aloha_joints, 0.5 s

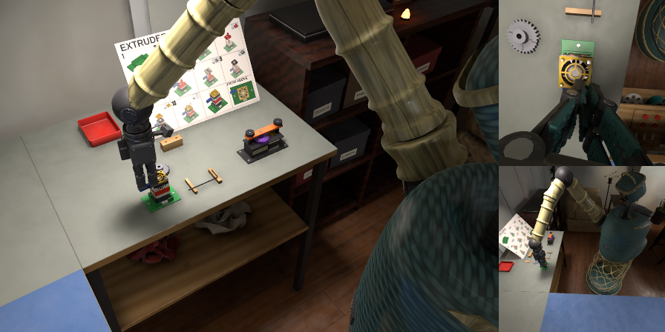R joints 145 11 6 107 -20 -39 -22, 724 -252 101, 0 0 -100, -59 81 -1, 5. Torso joints 557. Base. Camera 293 447 895, 17 -71 -68, -97 -26 2
[2.523, 0.190, 0.098, 1.864, -0.343, -0.689, -0.391, 0.05, 0.557, 0.000, 0.000, 0.000]

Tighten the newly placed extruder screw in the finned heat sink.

[2.519, 0.189, 0.098, 1.866, -0.343, -0.683, -0.390, 0.18, 0.557, 0.000, 0.000, 0.000]
